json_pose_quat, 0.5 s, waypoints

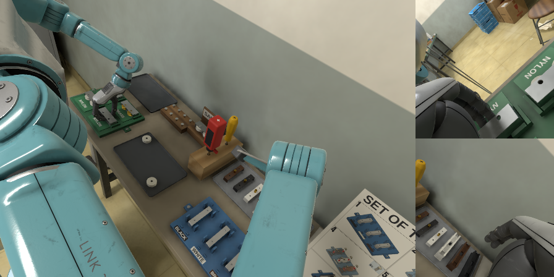R 405 -440 264, 0 0 -100, 100 0 0, 96, tips 15 -12 123, 21 106 124, 4 106 125. L 326 209 35, 0 0 -100, 100 1 0, 25, tips 14 -24 125, 24 -63 126, 6 -64 126. Base. Camera 42 -502 706, 56 44 -71, 73 -66 17
{"right": {"position": [0.405, -0.440, 0.264], "rotation": [0.001, 0.707, 0.707, 0.000], "gripper": 0.096, "thumb": [0.015, -0.012, 0.123], "index": [0.021, 0.106, 0.124], "middle": [0.004, 0.106, 0.125]}, "left": {"position": [0.326, 0.209, 0.035], "rotation": [0.000, 0.702, 0.712, -0.001], "gripper": 0.025, "thumb": [0.014, -0.024, 0.125], "index": [0.024, -0.063, 0.126], "middle": [0.006, -0.064, 0.126]}, "base": [0.000, 0.000, 0.000]}

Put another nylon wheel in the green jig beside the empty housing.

{"right": {"position": [0.405, -0.441, 0.263], "rotation": [0.000, 0.707, 0.707, -0.001]}, "left": {"position": [0.322, 0.135, 0.061], "rotation": [0.002, 0.578, 0.816, 0.001], "gripper": 0.044, "thumb": [0.015, -0.018, 0.125], "index": [0.024, -0.076, 0.126], "middle": [0.006, -0.076, 0.126]}, "base": [-0.001, 0.000, 0.000]}
